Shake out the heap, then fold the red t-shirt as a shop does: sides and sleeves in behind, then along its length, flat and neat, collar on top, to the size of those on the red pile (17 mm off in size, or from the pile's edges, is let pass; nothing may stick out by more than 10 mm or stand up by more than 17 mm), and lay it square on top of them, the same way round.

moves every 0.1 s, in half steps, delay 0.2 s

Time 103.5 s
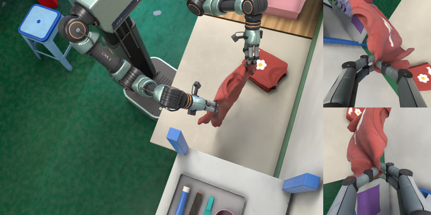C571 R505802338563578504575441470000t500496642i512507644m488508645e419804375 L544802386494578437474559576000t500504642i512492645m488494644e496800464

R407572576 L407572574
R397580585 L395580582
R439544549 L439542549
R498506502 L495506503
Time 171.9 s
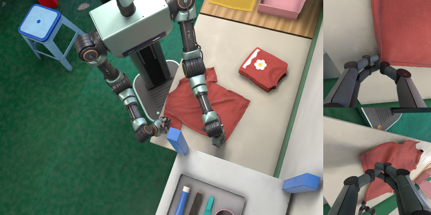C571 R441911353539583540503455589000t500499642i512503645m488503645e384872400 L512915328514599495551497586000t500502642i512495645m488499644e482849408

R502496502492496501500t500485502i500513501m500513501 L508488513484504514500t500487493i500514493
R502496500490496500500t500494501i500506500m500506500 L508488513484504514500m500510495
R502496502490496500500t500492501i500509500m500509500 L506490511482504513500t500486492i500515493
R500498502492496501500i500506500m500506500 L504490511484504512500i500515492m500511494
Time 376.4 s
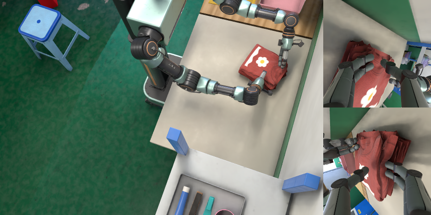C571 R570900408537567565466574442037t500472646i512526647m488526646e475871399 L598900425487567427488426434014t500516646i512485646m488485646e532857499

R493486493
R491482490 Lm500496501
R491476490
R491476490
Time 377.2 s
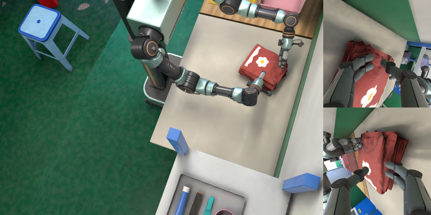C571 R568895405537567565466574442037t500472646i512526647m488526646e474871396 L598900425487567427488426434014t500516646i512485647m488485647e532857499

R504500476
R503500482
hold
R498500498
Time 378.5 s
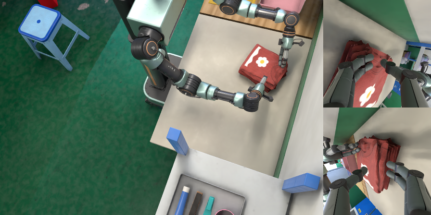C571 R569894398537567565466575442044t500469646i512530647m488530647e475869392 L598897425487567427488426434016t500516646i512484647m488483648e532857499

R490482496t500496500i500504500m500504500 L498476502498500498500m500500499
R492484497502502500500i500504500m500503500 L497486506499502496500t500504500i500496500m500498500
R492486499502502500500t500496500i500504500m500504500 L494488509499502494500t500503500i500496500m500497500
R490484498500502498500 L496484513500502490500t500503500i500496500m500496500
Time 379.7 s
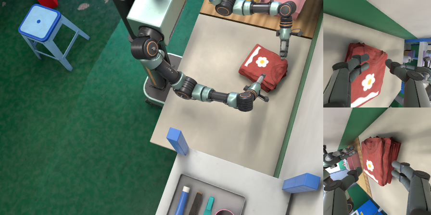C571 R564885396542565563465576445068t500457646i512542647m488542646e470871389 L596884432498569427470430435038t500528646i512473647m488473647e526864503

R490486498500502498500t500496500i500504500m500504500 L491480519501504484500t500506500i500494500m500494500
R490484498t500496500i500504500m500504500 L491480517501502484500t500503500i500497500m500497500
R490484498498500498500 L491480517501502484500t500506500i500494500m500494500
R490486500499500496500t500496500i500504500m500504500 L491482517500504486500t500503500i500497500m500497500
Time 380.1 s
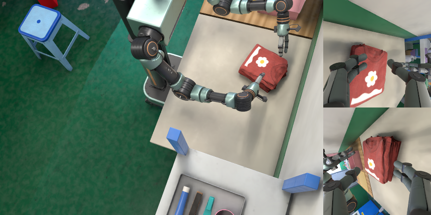C571 R562883395543564563465577446078t500452646i512547647m488547647e468872388 L595880435504568427460434436048t500533646i512468647m488468647e524867506

R490486500 L491482517500504486500t500507500i500493500m500493500
R488486498498500498500t500497500i500504500m500503500 L490482515500504488500t500503500i500497500m500497500
R488486498498500498500t500497500m500503500 L490484515500504488500t500507500i500493500m500493500
R488486498499500496500t500497500i500503500m500503500 L492482515498502488500t500503500i500496500m500496500
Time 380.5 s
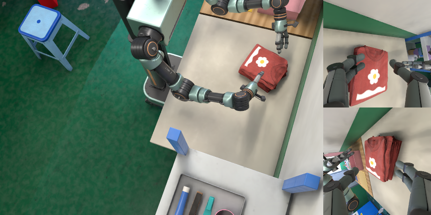C571 R561880395545564563467577445085t500448646i512550647m488551647e467872387 L594877439510568427452439437058t500539646i512463647m488463647e521870508

R490486500t500497500i500503500m500504500 L492484515498502488500t500507500i500493500m500493500
R490486500498502498500t500497500i500503500 L489484516500502488500t500503500i500496500m500496500
R490486500498502498500t500497500i500504500m500504500 L489484516500504488500t500507500i500493500m500494500
R488486498499500496500t500497500 L490484515500504490500t500504500i500496500
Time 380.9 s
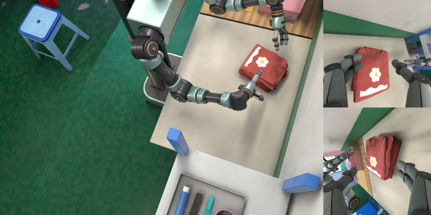C571 R559877394546564562468577445092t500445646i512554647m488554647e465873386 L592873442514566426445443438070t500544646i512457647m488457647e519872511

R488486498t500496500i500504500m500504500 L490484515500502490500t500506500i500494500m500494500
R488486500498500498500 L490484515500502488500
R490486500498500498500t500496500i500504500m500504500 L490484515500502488500t500506500i500494500m500494500
R490486500499500496500 L487484516500502488500t500504500
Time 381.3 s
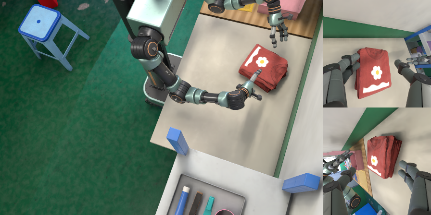C571 R557874394548563561470577444100t500441646i512558647m488558647e463873385 L590870445518565426440448440082t500550646i512451647m488451647e517874514

R488486500t500497500i500504500m500503500 L487486516500504488500t500506500i500494500m500494500
R488486500498502498500t500497499i500504499m500504499 L488486514500504488500t500503500i500497500m500497500
R488488500498500498500t500497500m500504500 L490486515500502488500t500506499i500494499m500494499
R488488500499500496500t500496500i500503500m500504500 L488486514500502490500t500503499i500497499m500497499
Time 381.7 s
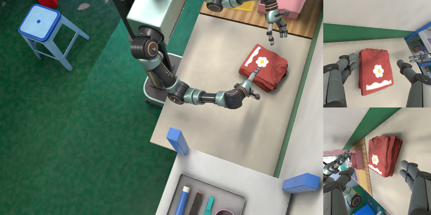C571 R555872394550563560471577443107t500437646i512562647m488561647e461874384 L588867448523563426434454441093t500556646i512445647m488445647e515876518

R488488500i500503500m500503500 L488488514500502490500t500506500i500493500m500493500
R488486500498500498500t500497500i500503500m500502500 L488486512500502488500t500502500i500498500m500498500
R488486500498500498500t500497500i500503500m500503500 L488486514500504488500t500507500i500493500m500493500
R488486502499500496500t500497500i500503500m500503500 L488488514500504488500t500502500i500498500m500498500
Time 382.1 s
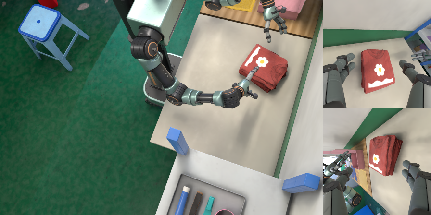C571 R552870393551562559472577443116t500433646i512566647m488566647e459874383 L586865451527561425429460442105t500561645i512439647m488440647e513877521

R488488502499500496500t500497500i500503500m500503500 L488488514500502488500t500507500i500493500m500493500
R488488502t500497500i500503500m500503500 L488488514500502488500t500502500i500498500m500498500
R488488500498500498500t500497500i500503500m500503500 L488490512500502490500t500507500i500493500m500493500
R490490500498502498500t500497500i500503500m500503500 L489492508499502492500t500502500i500498500m500498500
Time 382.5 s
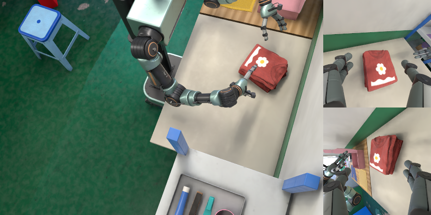C571 R550867394553562558474577442124t500429646i512570647m488570646e457874381 L584862454531558425425466443116t500567645i512434647m488434647e511878526

R494492501t500497500m500502500 L491494507501502494500t500507500i500494500m500493500
R496494501i500501500 L493496505501502496500i500496500m500496500
L497498504
hold
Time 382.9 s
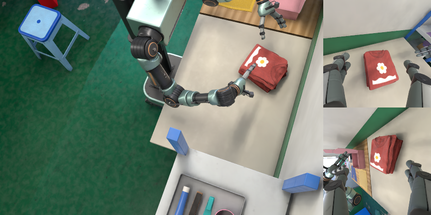C571 R549866394554562557474577441126t500425646i512573646m488574646e455875380 L582861455533556424422471445126t500573645i512428647m488428647e510879529

hold
hold
hold
hold
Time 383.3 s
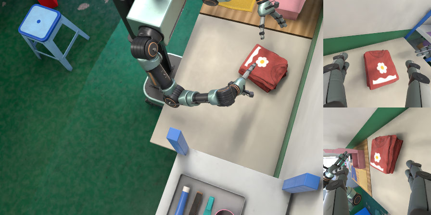C571 R549865394554562557475577441126t500424646i512574646m488574646e455875380 L582861456533556424422471445126t500576645i512426647m488426647e509879530

hold
hold
hold
hold
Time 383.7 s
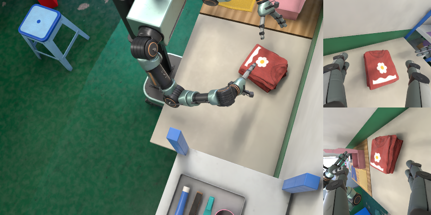C571 R549865394554562557475577441126t500424646i512574646m488574646e455875380 L582861456533556424422471445126t500576645i512426647m488426647e509879530

hold
hold
hold
hold
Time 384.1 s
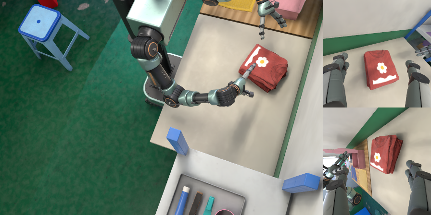C571 R549865394554562557475577441126t500424646i512574646m488574646e455875380 L582861456533556424422471445126t500576645i512426647m488426647e509879530

done
